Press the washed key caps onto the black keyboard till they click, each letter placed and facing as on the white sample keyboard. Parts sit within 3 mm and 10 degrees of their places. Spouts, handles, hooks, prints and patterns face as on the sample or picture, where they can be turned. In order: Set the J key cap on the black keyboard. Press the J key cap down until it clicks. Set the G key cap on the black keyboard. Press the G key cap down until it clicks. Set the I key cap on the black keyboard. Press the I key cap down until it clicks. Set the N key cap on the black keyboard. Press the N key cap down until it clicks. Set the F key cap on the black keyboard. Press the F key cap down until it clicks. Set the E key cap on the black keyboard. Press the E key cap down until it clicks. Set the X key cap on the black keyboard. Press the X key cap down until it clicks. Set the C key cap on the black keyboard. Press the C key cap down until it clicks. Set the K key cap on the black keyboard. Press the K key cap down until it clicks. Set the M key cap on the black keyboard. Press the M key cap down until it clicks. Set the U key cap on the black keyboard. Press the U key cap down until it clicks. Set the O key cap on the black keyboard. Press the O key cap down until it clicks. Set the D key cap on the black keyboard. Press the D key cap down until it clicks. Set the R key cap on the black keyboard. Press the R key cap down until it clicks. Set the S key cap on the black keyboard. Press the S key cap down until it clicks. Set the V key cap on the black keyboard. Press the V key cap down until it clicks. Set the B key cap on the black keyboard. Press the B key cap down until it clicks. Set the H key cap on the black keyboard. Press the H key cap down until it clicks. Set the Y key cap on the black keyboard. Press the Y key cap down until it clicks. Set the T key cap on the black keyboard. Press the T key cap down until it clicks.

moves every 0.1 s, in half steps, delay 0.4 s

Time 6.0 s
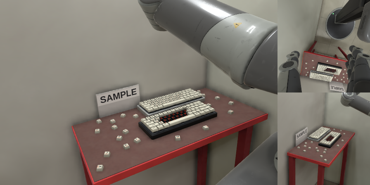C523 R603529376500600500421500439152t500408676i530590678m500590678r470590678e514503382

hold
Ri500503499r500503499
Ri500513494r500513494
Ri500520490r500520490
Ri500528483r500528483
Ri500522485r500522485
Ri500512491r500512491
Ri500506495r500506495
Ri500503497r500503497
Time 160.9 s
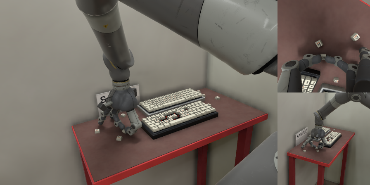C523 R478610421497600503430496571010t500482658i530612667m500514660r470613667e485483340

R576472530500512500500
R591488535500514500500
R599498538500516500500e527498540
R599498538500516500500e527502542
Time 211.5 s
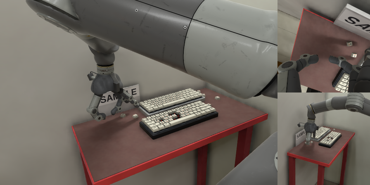C523 R463598429490599503569505572029t500473658i530624657m500525660r470625657e475497334

hold
hold
R502500500
hold
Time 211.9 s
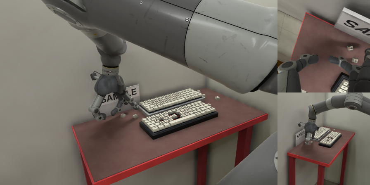C523 R462600431483599502567510574029t500473658i530624657m500525660r470625657e478495338

R500504500
R495516505
R492530511e494528513
R494532509e494526511
R497524504e497516508
R500510500e498508502
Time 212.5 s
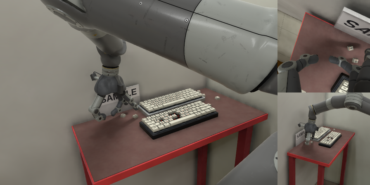C523 R462601431483599502567510574029t500473658i530624657m500525660r470625657e478495338

R500504498
R495502493
R486500487
R474500475
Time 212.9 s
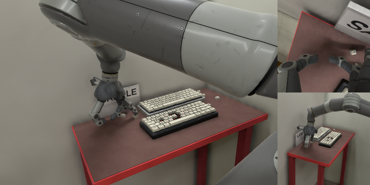C523 R461607433483599502567510574029t500473658i530624657m500525660r470625657e477500341

R466500465
R461500458
R459500456
R457500456e485502461
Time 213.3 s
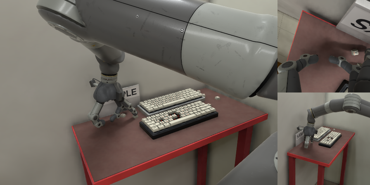C523 R460607431483599502567510574029t500473658i530624657m500525660r470625656e476500339

R457498458e485504461
R457500458e488502463
R459500458e490502466
R464500461e492502468
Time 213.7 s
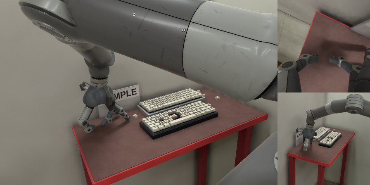C523 R451607423483599502567510574029t500473658i530624657m500525660r470625657e473499332

R469500468
R478500478
R488500488
R495500495
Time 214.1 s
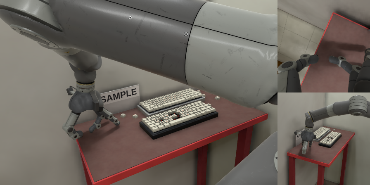C523 R442607413483599502567510574029t500473658i530624657m500525660r470625657e471500323

R498500498
hold
hold
R500490500
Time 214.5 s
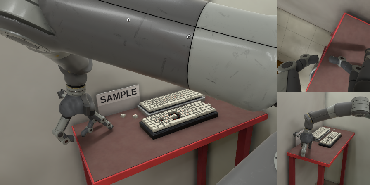C523 R437607408483599502567510574029t500473658i530624657m500525660r470625657e470500318

R502480500
R504472503
R507470505
R525472519499502494500
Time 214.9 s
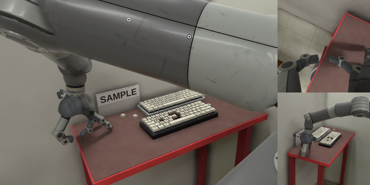C523 R436607408483599502567510574029t500473658i530624657m500525660r470625657e470500318

R547476533500504488500
R558486539500504488500e502506523
R561494542501506486500
R563500542501506486500
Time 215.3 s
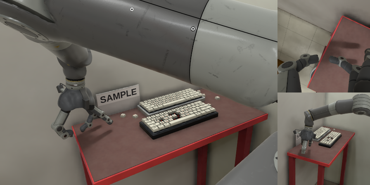C523 R438601409483599502567510574029t500473658i530624657m500525660r470625657e471496318

R561504544501506486500
R556514539500506488500
R545526531500504490500
R527532519499502492500
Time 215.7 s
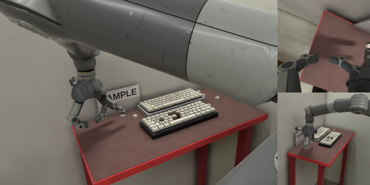C523 R451598417494600503571502571029t500473658i530624657m500525660r470625657e472497323

R512532510501502496500
R504522503
R502510500
hold
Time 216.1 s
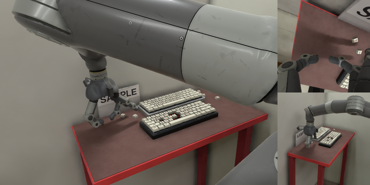C523 R462603425502600503573497568029t500473658i530624657m500525660r470625657e472501330

R500500498
hold
hold
R501498504500500502500e500504502
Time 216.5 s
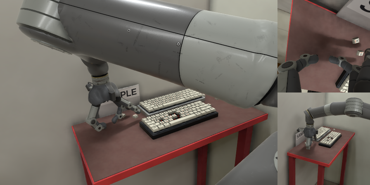C523 R463607426503600503573496568029t500473658i530624657m500525660r470625657e472504332

R500498510499498506500
R499496516500496510500
R500492522501496514500
R499492526501496516500
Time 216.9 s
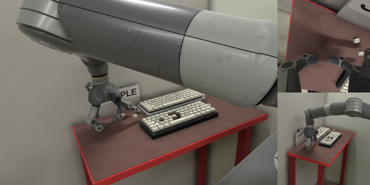C523 R463606426503600503573496568029t500473658i530624657m500525660r470625657e472504331

R499492528499496516500
R498496524499496514500
R500500520500498512500
R500506512500500510500
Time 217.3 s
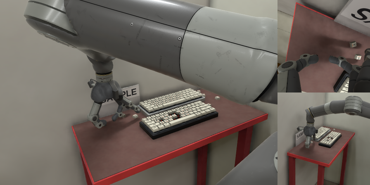C523 R463605430494600503572502570029t500473658i530624657m500525660r470625657e473502335

R501514506
R502514502500500502500
R500512500
R496506497
